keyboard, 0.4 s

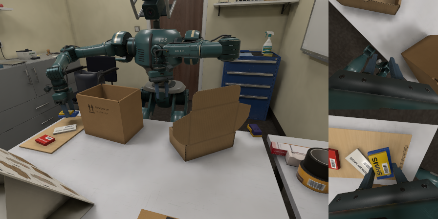R -500 410 839, 9 100 0, -1 0 100, 49. L -17 320 828, 5 99 -15, -95 0 -31, 34. Base. Camera 478, -1 43 90, 100 2 0

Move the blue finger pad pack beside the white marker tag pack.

R> a1 r1 s60 q15 x4
